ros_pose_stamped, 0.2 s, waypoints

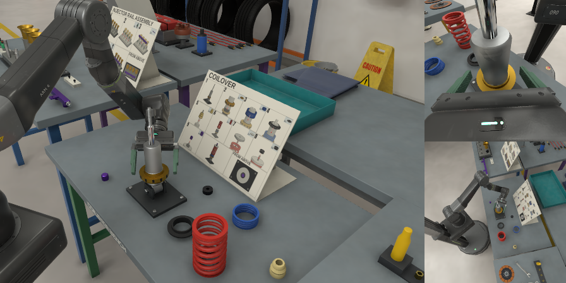R 473 -186 101, -79 -34 -50, -40 92 0, 110. Base. Camera -266 -629 724, 80 29 -52, 35 -94 2
pose: {position: {x: 0.4730, y: -0.1861, z: 0.1005}, orientation: {x: 0.176, y: -0.848, z: 0.100, w: 0.489}}
gripper: {position: 0.1098}
base: {forward: 0.0000, left: 0.0000, turn_left: 0.000}

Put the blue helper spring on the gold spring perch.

pose: {position: {x: 0.4734, y: -0.1872, z: 0.1233}, orientation: {x: 0.228, y: -0.836, z: 0.129, w: 0.483}}
gripper: {position: 0.1100}
base: {forward: -0.0001, left: -0.0001, turn_left: 0.000}
